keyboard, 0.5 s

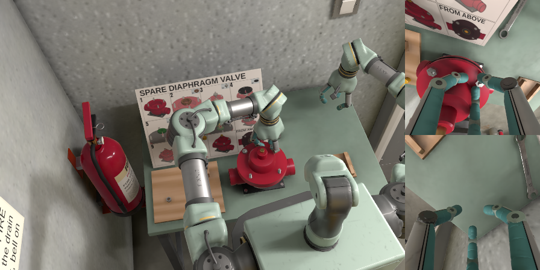R 358 1198 947, -11 99 1, -46 -7 89, 47, tips 0 -31 147, 27 16 146, -27 16 147. L 104 1179 759, 0 100 0, 60 0 80, 22, tips 0 19 146, 15 -9 146, -20 -4 147. Camera 1307, -8 82 57, 100 10 0

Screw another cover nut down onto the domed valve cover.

R> a1 L> d20 w5 x2 middle -1 0 1
